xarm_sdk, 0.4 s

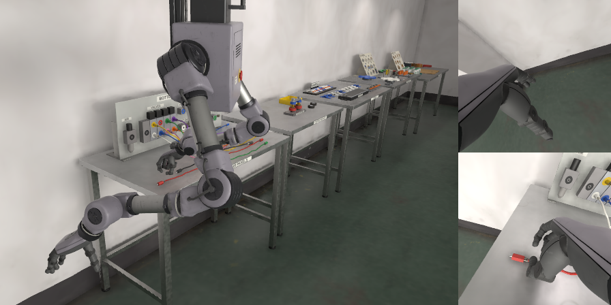R 274 -315 42, 19 30 -94, 78 -62 -4, 10, tips 15 29 109, 22 64 110, 5 44 74, -11 40 66, -27 38 59. L 311 391 64, 0 0 -100, -100 0 0, 96, tips 15 12 123, 26 -105 124, 5 -106 125, -16 -106 122, -40 -102 103. Base. Camera -229 1215 764, 12 -93 -36, -99 -14 2
right.set_servo_cartesian([273.5, -314.8, 42.0, -177.3, -20.4, 50.5])
right.set_gripper_position(92)
right.move_thumb(15.3, 28.6, 108.6)
right.move_index(22.5, 64.4, 109.5)
right.move_middle(5.0, 43.6, 74.2)
right.move_ring(-11.3, 39.9, 66.0)
right.move_little(-27.0, 37.5, 59.2)
left.set_servo_cartesian([310.7, 391.3, 63.7, -179.9, 0.0, -90.0])
left.set_gripper_position(850)
left.move_thumb(15.0, 12.0, 123.1)
left.move_index(25.9, -105.4, 124.4)
left.move_middle(5.0, -106.2, 125.3)
left.move_ring(-16.1, -106.3, 121.7)
left.move_little(-39.7, -102.0, 103.2)
base.move(0.0, 0.0, 0.0)

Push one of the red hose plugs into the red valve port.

right.set_servo_cartesian([276.7, -307.3, 0.2, -177.3, -20.4, 46.7])
right.set_gripper_position(94)
right.move_thumb(15.1, 27.8, 108.6)
right.move_index(22.5, 64.2, 109.5)
right.move_middle(5.0, 44.0, 74.2)
right.move_ring(-11.6, 40.7, 65.7)
right.move_little(-27.3, 37.5, 59.3)
left.set_servo_cartesian([310.7, 391.6, 63.9, -179.9, 0.0, -90.0])
base.move(0.2, -0.1, 0.0)
